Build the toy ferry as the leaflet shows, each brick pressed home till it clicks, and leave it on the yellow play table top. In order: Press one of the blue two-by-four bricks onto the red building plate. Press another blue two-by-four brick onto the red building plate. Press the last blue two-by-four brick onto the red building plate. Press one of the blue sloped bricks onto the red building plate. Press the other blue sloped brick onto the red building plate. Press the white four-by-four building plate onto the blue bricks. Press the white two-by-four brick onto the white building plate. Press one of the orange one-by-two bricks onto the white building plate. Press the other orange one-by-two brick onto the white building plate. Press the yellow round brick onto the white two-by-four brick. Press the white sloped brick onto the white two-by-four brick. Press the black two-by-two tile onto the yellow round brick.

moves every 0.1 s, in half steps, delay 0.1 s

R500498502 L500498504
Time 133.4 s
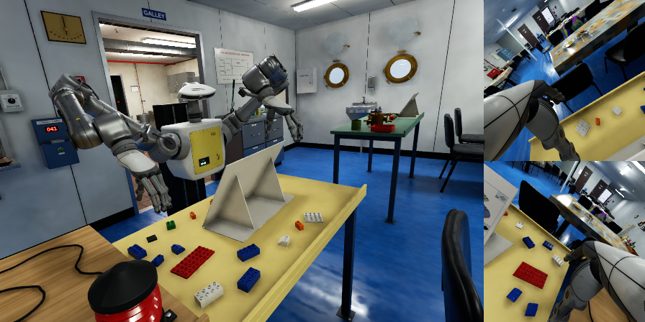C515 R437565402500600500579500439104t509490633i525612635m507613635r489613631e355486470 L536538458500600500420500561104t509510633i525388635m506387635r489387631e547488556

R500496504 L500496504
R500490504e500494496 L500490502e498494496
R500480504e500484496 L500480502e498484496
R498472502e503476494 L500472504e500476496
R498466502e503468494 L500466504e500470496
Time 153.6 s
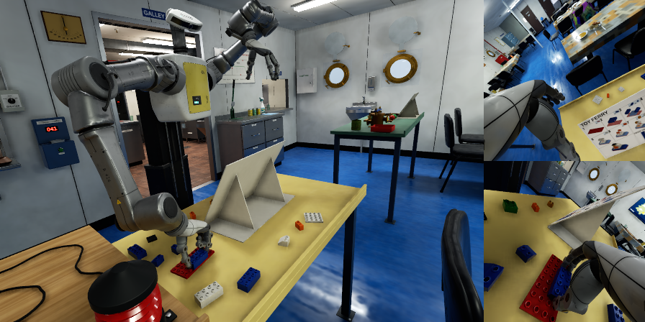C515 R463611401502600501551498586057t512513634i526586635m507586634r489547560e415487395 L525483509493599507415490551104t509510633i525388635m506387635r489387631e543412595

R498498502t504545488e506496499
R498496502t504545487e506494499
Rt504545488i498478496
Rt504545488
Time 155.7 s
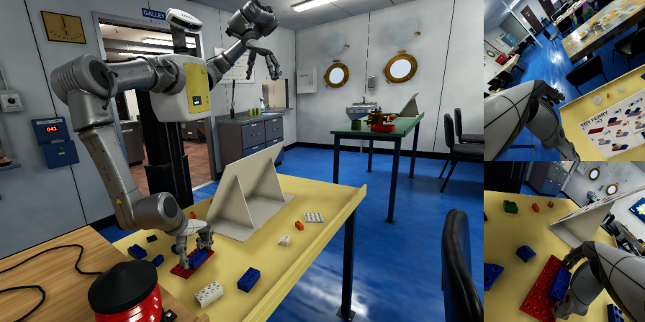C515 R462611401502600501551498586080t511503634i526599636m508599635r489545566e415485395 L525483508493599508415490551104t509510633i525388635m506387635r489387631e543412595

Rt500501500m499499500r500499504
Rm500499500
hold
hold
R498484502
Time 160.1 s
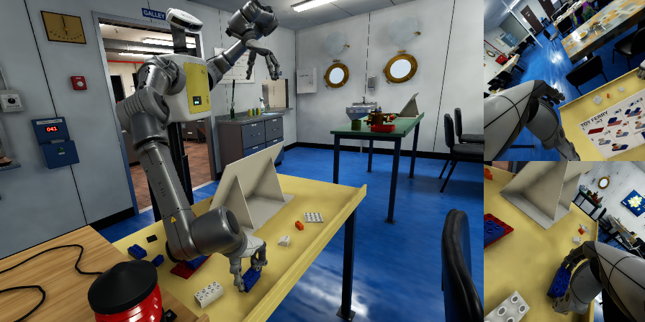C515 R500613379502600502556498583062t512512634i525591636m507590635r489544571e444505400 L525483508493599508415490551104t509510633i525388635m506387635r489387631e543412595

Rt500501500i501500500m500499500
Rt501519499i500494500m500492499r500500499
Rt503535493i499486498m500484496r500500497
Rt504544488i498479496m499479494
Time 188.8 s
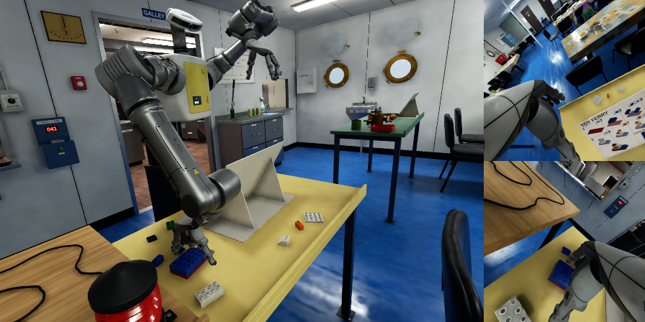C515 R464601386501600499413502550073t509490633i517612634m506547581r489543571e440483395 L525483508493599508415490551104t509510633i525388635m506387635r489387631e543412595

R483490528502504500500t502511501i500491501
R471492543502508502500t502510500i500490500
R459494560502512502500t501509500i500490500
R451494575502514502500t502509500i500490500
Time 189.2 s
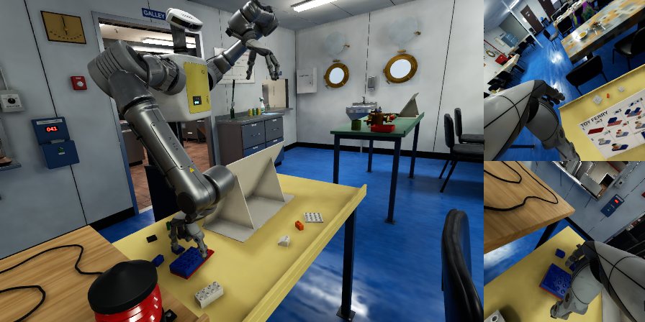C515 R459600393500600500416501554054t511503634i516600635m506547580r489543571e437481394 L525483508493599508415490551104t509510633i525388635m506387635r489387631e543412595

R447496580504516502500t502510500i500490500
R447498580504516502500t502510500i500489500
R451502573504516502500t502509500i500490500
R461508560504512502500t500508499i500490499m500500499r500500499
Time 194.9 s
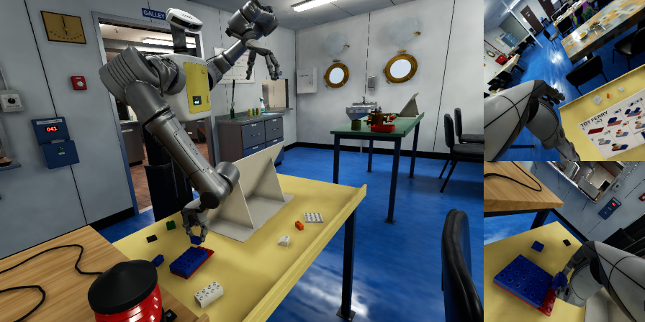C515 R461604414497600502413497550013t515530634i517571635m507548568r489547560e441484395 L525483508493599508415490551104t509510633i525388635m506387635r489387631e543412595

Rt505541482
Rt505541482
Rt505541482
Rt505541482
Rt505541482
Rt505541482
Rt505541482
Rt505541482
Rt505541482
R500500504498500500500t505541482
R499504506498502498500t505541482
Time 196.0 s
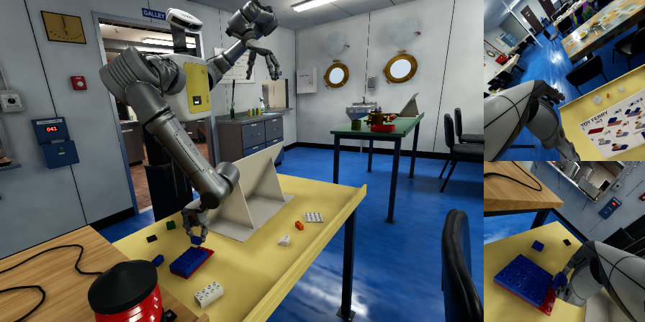C515 R462604414497600502413497550013t515530634i517571635m507548568r489547560e442484395 L525483508493599508415490551104t509510633i525388635m506387635r489387631e543412595

R500512504498502498500t504541482
R500516502t504541482
R498518502t504541482
R498516500t504541482
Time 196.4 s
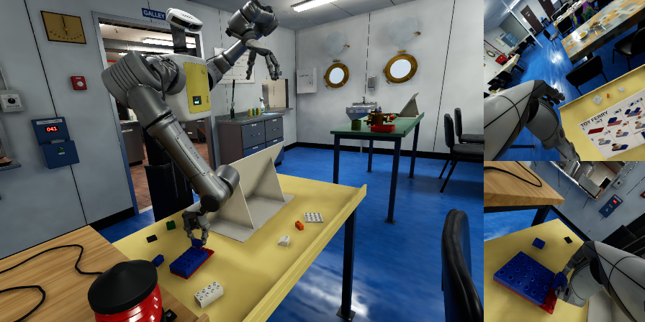C515 R462607415498600501414498550013t515530634i517571635m507548568r489547560e442486395 L525483508493599508415490551104t509510633i525388635m506387635r489387631e543412595

R498512500t504541482
R498508502t504541482
R498506504t504541482
R496506504t504541482
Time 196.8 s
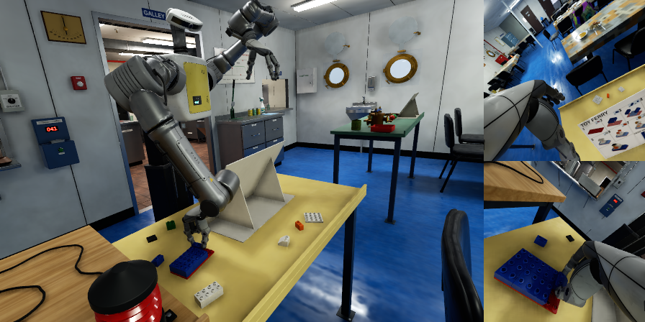C515 R462610414498600501414498550013t515530634i517571635m507548568r489547560e443489396 L525483508493599508415490551104t509510633i525388635m506387635r489387631e543412595

R498506502t504541482
R498508502t504541482
R498514502t504541482
R498518502t504541482
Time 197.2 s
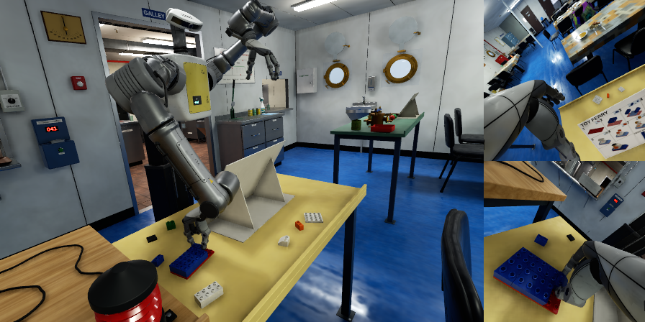C515 R461611414499600501414498550013t515530634i517571635m507548568r489547560e443490396 L525483508493599508415490551104t509510633i525388635m506387635r489387631e543412595

R498516502t504541482
R498518502t505540482
Rt505540482
Rt505540482
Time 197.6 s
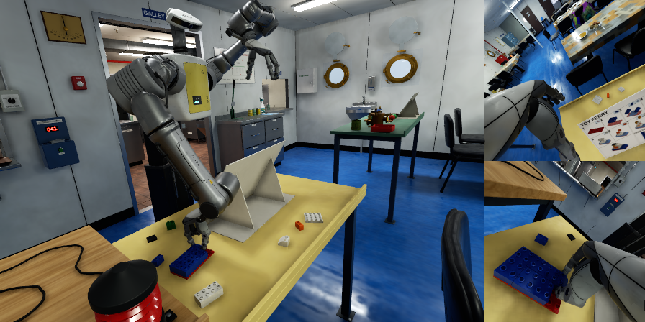C515 R462612414499600501414499551013t515530634i517571635m507548568r489547560e443491396 L525483509493599507415490551104t509510633i525388635m506387635r489387631e543412595

R498508502t505540482
R496500502t505540482
R498498502t505540482
Rt505540482
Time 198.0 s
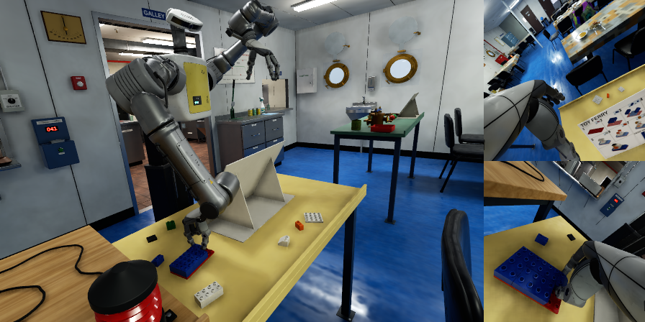C515 R462612414499600501414498550013t515530634i517571635m507548568r489547560e443490396 L525483508493599508415490551104t509510633i525388635m506387635r489387631e543412595

Rt505540482
Rt505540482
Rt505540482
Rt505540482
R498498502t503531488i505469487
Rt501511497i501489497e510498501
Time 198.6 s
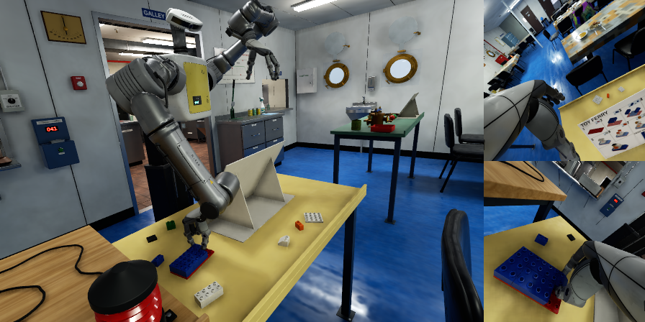C515 R462611414498600501414498550013t515530634i517571635m507548568r489547560e443490396 L525483508493599508415490551104t509510633i525388635m506387635r489387631e543412595

Rt500499500i500501500
hold
R500498502i501501500
Rt500500499
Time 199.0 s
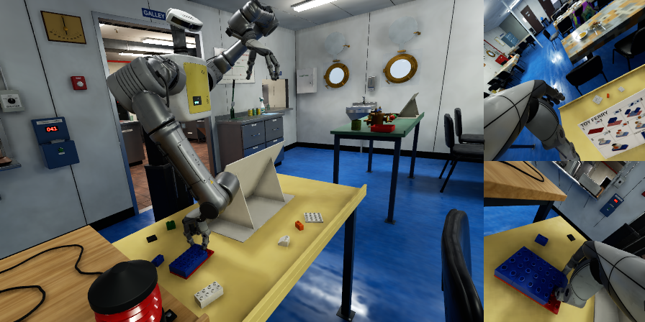C515 R461611414498600501414498550017t515528634i516573635m507548568r489547560e444489396 L525483508493599508415490551104t509510633i525388635m506387635r489387631e543412595

Rt500498500i501502500
Rt499493500i500506500m500499504r500499503
Rt499494500i499507500m500499506r500497507
Rt499497500i499504500m500500506r500497507
Rt500499500m500500507r500498507
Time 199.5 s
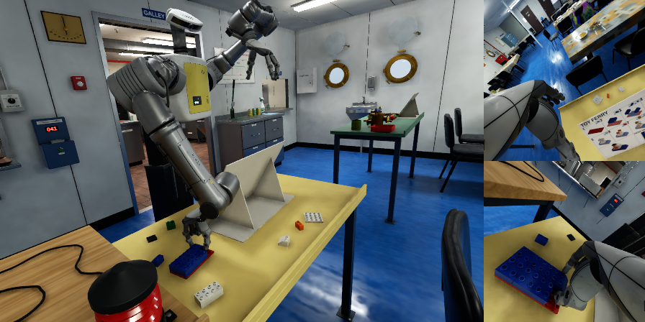C515 R461611414498600501414498550025t514522634i517580636m507547573r489545565e444490396 L525483508493599508415490551104t509510633i525388635m506387635r489387631e543412595

R500490502t500497500i500502500m500500506
R500482502r500500503
R498468504m500500502
R498458504500498500500m500500501r500500501
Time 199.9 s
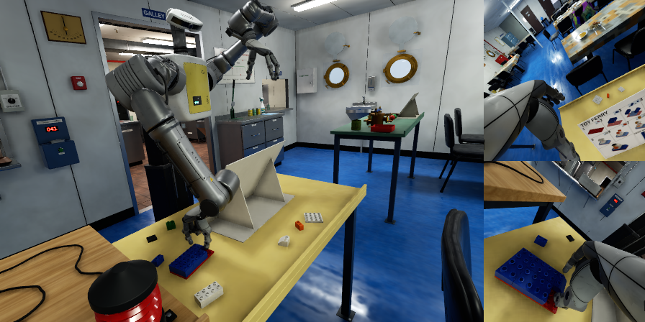C515 R462609414499600501414498550028t514520634i516582636m507547579r489544570e444488396 L525483508493599508415490551104t509510633i525388635m506387635r489387631e543412595

R498454502
R500460502
R500472502
R500482502
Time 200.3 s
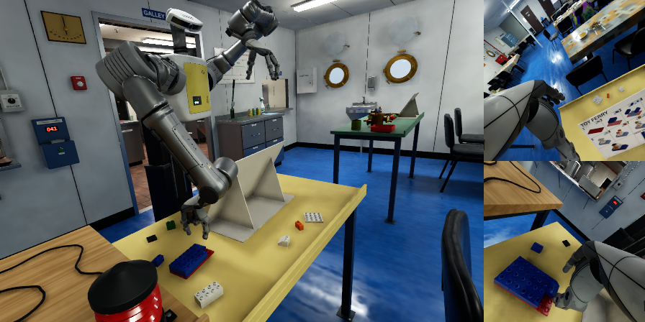C515 R461600414499600501413499550029t513519634i516582636m507547580r489544571e441481395 L525483508493599508415490551104t509510633i525388635m506387635r489387631e543412595

hold
hold
hold
Ri500502500
Rt499493501i500509501
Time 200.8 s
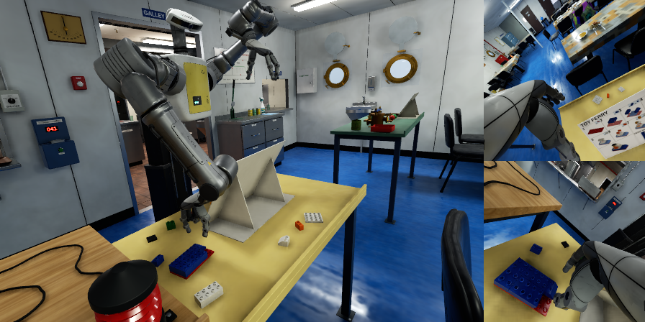C515 R461599414499600501413498550029t513519634i516582636m507547580r489544571e440480394 L525483508493599508415490551104t509510633i525388635m506387635r489387631e543412595

Rt497483502i499519501
Rt496476500i500524499
Rt496478498i500520497
hold
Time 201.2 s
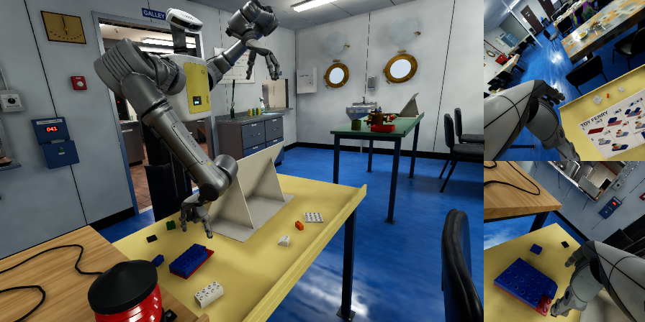C515 R461599414498600501413498550060t510499635i516604636m507547580r489544571e440480394 L525483508493599508415490551104t509510633i525388635m506387635r489387631e543412595

Ri500505499
hold
hold
hold
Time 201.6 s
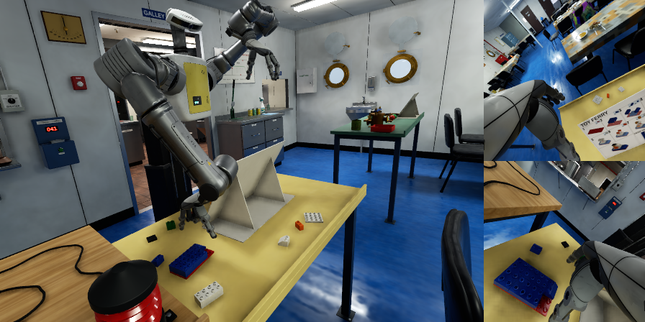C515 R461599414498600501413498550074t509490633i516613634m507547580r489544571e440480394 L525483508493599508415490551104t509510633i525388635m506387635r489387631e543412595

R492494501t501505501i500496501
R482492496500498500500t501509501i500493501
R465492490500494500500t502511501i500491501
R451496486500492500500t502510500i500491500
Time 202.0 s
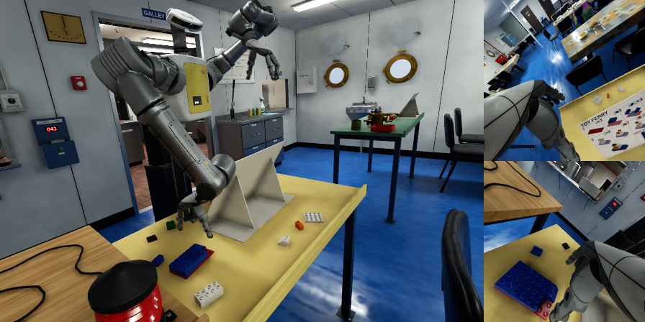C515 R459598413499600501413498549064t510497634i516606635m507547580r489544571e439479394 L525483508493599508415490551104t509510633i525388635m506387635r489387631e543412595

R436498481500488500500t501509499i500490500
R426500478500484502500t502509496i500490497
R424502477500484502500t502510493i500489494
R428506478498486500500t502510490i500490490
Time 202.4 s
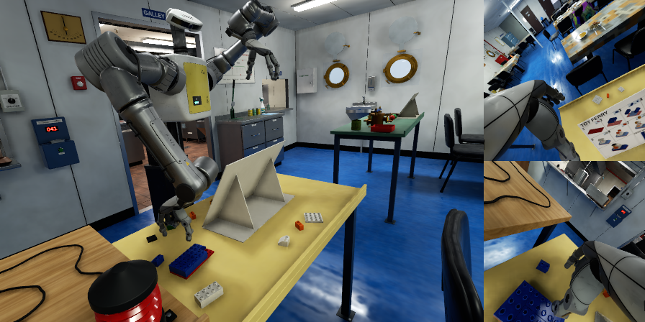C515 R445599409498600501408498540044t512509632i516593634m507547580r489544571e431476394 L525483508493599508415490551104t509510633i525388635m506387635r489387631e543412595

R440510483500488500500t502510492i500490491
R455514489500492502500t502510495i501491494
R473514493t501508498i501490498
R486514498500498500500i501490500
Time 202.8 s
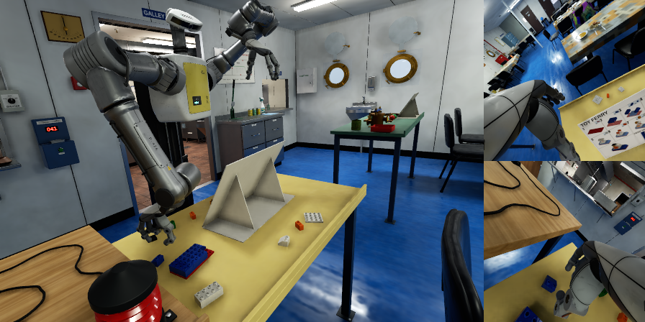C515 R433602405497600501406497533025t515522623i517580624m507547580r489544571e426475393 L525483508493599508415490551104t509510633i525388635m506387635r489387631e543412595

R496510500i501489500
R500504502t500503500i501489500
R500500502498500500500t501504500i501494500
Rt501506500i501496500
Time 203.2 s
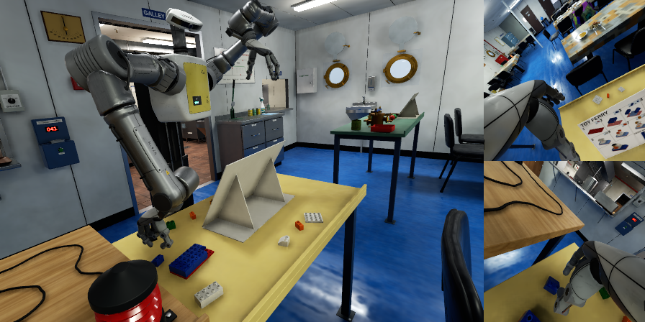C515 R432604404498600501405497532016t516525622i518568624m507547580r489544571e426477393 L525483508493599508415490551104t509510633i525388635m506387635r489387631e543412595

Rt501508500i500498500
Rt501505500
Rt501505500
Rt500502499i500497499
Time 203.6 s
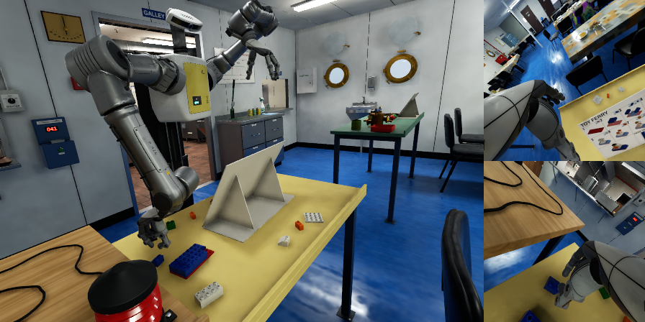C515 R432604404498600500405498532006t517534622i518565624m507547580r489544571e426477393 L525483508493599508415490551104t509510633i525388635m506387635r489387631e543412595

Rt500506498i501493497m500500498r500500498
Rt500501500i500499500m500500501r500500501
Rt500501501i500502501m500500501r500500501
Rr500500501
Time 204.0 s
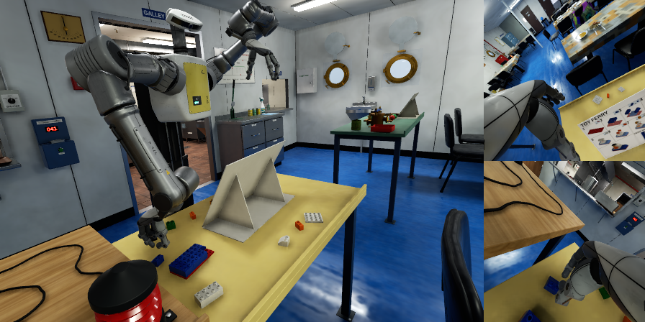C515 R433604404498600500405498532001t518537622i519562623m507547579r489544571e426477393 L525483508493599508415490551104t509510633i525388635m506387635r489387631e543412595

hold
R500504502
R500514502502502500500
R500524502
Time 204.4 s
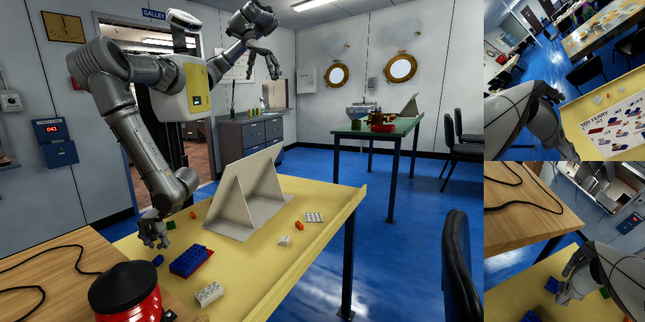C515 R433605404498600501405498532002t517537623i519564624m507547580r489544571e426478393 L525483508493599508415490551104t509510633i525388635m506387635r489387631e543412595

R500528502500500500500
R500526502e520526502
R498522502e518520502
R500514502
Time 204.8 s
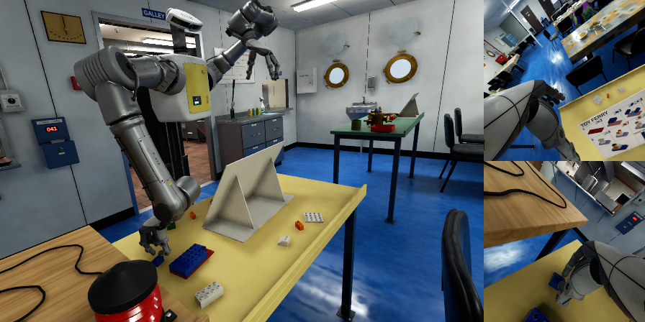C515 R433611404497600502406497533002t517537623i519564624m507547580r489544571e429483394 L525483508493599508415490551104t509510633i525388635m506387635r489387631e543412595

R498506502
hold
hold
Rt500502500i500498500
Rt501505500i500495500
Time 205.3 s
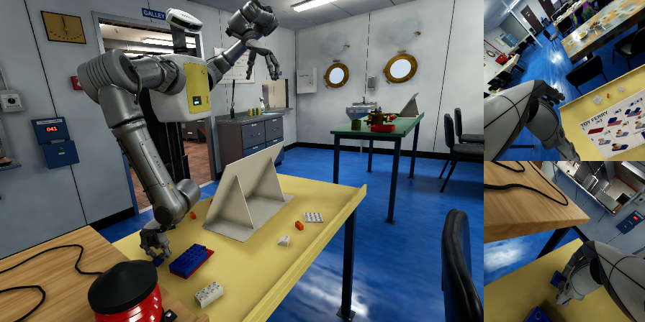C515 R433613404497600501406497533002t517537623i519564624m507547580r489544571e430484394 L525483508493599508415490551104t509510633i525388635m506387635r489387631e543412595

Rt501505500i500494500
Rt501506500i501494500
Rt500502499i500498499
R500500502t501505498i501495497m500500499r500500499
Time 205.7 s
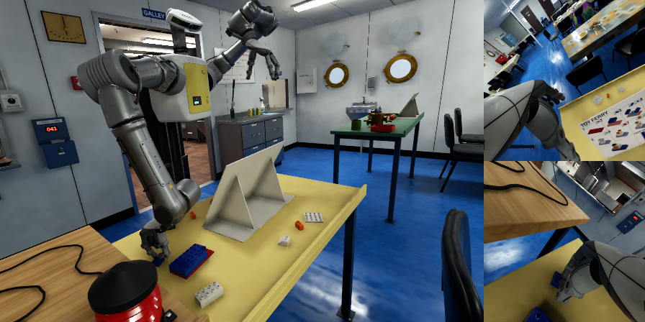C515 R433612404497600501406497533000t518541623i519560625m507547580r489544571e430484394 L525483508493599508415490551104t509510633i525388635m506387635r489387631e543412595

Rt501507497i501494496m500500497r500500497
Rt501507498i501494497m500500496r500500497
Rt501505498i501495498r500500497
R498496502t500503499i500496499m500500497r500500497
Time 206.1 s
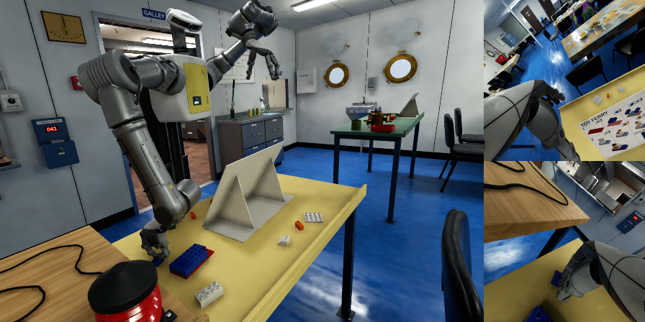C515 R433613404497600501406497533000t518543622i519558623m507547577r489544569e430484394 L525483508493599508415490551104t509510633i525388635m506387635r489387631e543412595

R498486502t500503499m500500497r500500497
R500472502m500500497r500501497
R502460502500508500500m500501497
R507452505500518500500
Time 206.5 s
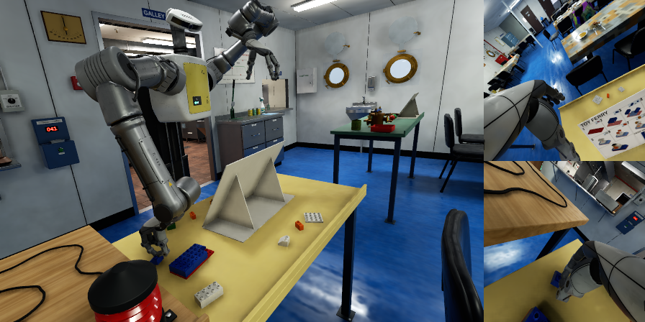C515 R433610404498600501405497533000t518543622i519558624m507547574r489544565e429482394 L525483508493599508415490551104t509510633i525388635m506387635r489387631e543412595

R518456504500530500500t501504498i501497498
R526466505500542500500t501505498i501496497r500501499
R532476506500550500500t500506498i501495497m500500499r500501498
R536484506500552500500t501506498i501494497m500500497r500501498
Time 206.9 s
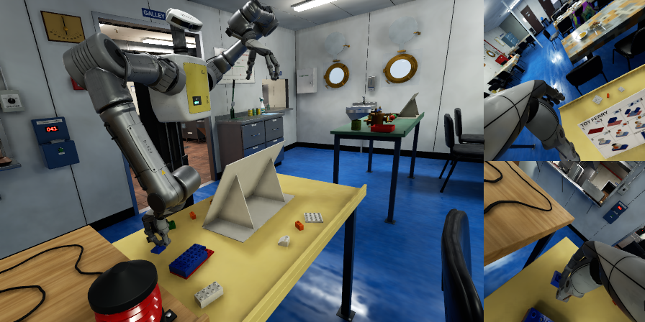C515 R436601405498600501415497552000t518543622i520558624m507548572r489545564e425476393 L525483508493599508415490551104t509510633i525388635m506387635r489387631e543412595

R538490506500552500500t500507497i501493496r500501498
R535492508500554498500t501508497r500501498
R534496506500554498500t501508497m500501499
R534498506500554498500t501508497m500501499
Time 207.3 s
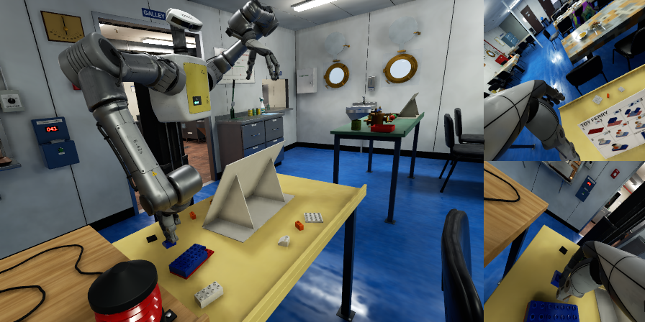C515 R444599406498600502437497578000t518543622i519558624m507548569r489546562e422476394 L525483508493599508415490551104t509510633i525388635m506387635r489387631e543412595

R533498508500554498500t501508497
R534498506500554498500
R536498506500554498500e490502501
R534500506498554498500e490498501
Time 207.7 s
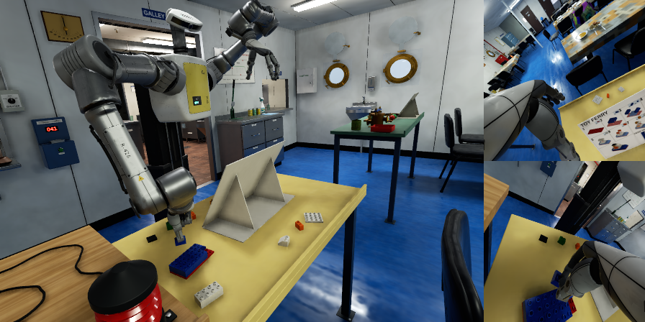C515 R452598407499600503477497597000t518543623i519558624m507549568r489547561e419477394 L525483508493599508415490551104t509510633i525388635m506387635r489387631e543412595

R536502506498554498500
R535502508500552498500
R535502508500550498500
R535506508498546498500
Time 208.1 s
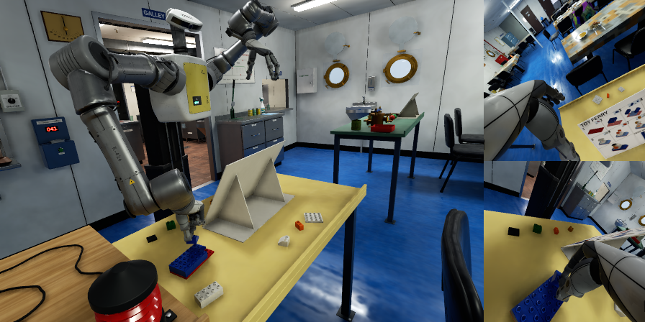C515 R460599408500600503517497599000t518543623i519558624m507549568r489547561e417477394 L525483508493599508415490551104t509510633i525388635m506387635r489387631e543412595

R530510505498538498500
R523512507500530498500
R513512506500520498500
R507512505498512498500
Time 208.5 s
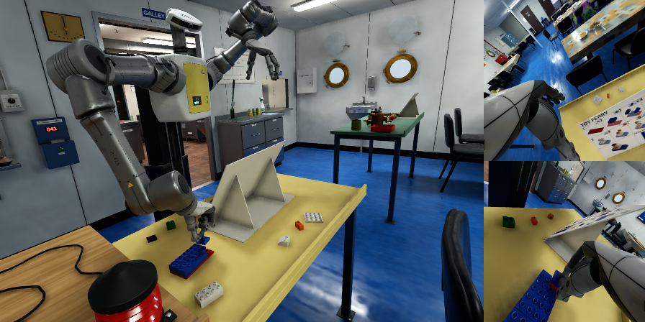C515 R467601409501600503544497590000t518543623i519558624m507549568r489547561e415479394 L525483508493599508415490551104t509510633i525388635m506387635r489387631e543412595

R502508502498506498500t500507497i501493497r500500499
R500504502t500504498i501496498
R500500502m500499502r500499501
Ri501497498r500499503
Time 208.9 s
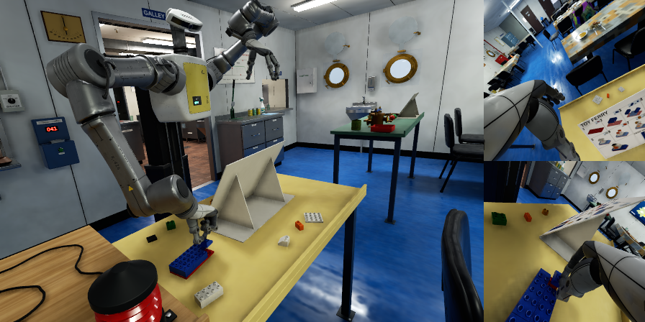C515 R468603409502600503549497587000t518543623i519558624m507549568r489547560e414480394 L525483508493599508415490551104t509510633i525388635m506387635r489387631e543412595

Rm500499503
Rt500503499r500499502
hold
hold
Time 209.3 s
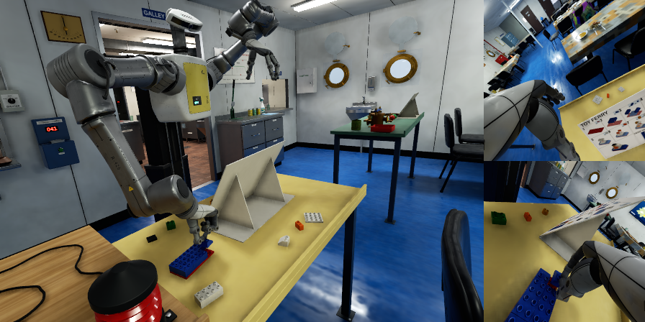C515 R468603409502600502549497587000t518543622i520558624m507548571r489545563e414481394 L525483508493599508415490551104t509510633i525388635m506387635r489387631e543412595

hold
R498498502500506498500
R498500502502510496500
R498502502502510496500
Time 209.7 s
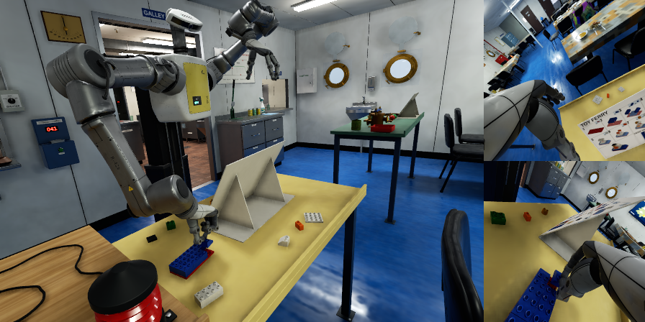C515 R468603409503600503551496586000t518543622i520558624m507548571r489545563e414481394 L525483508493599508415490551104t509510633i525388635m506387635r489387631e543412595

R498504502502510496500
R498510502
R498518502500502498500
R498518502
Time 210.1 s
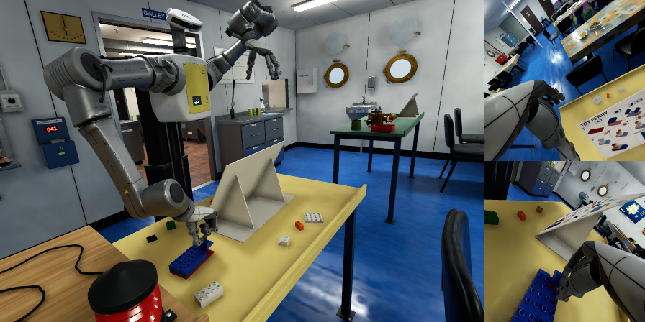C515 R468605409505600504556494583000t518543622i520558624m507548571r489545563e412482395 L525483508493599508415490551104t509510633i525388635m506387635r489387631e543412595

R496516504
R494512501
R496508502
R498506502
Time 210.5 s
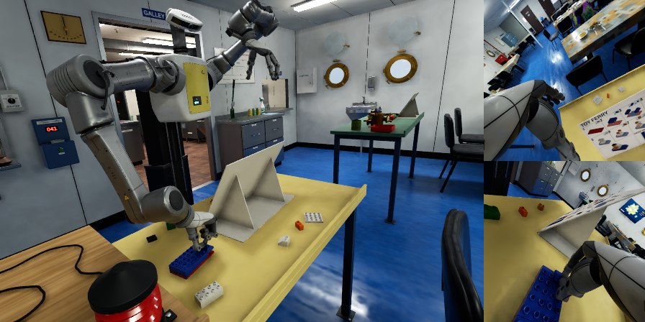C515 R468609409506600505556493582000t518543622i520558624m507548571r489545563e412486395 L525483508493599508415490551104t509510633i525388635m506387635r489387631e543412595

R500506504498500502500
R500506504496498504500
R500508504491494507500t500504499i500496499m500500501r500500501
R500512504489492509500i500495498
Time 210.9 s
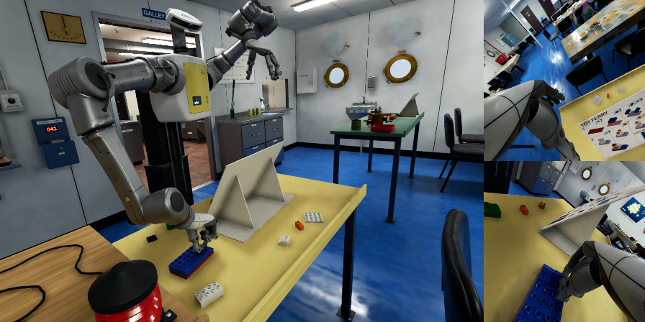C515 R468610409504600503556495583000t518543622i520558623m507548571r489545563e413487395 L525483508493599508415490551104t509510633i525388635m506387635r489387631e543412595

R500516504489492509500t501506498m500500499r500501499
R500516502491494507500i501494498m500501497r500501498
R498516502493496505500t500507498i501493498r500501497
Rt501508497i502492497m500501498
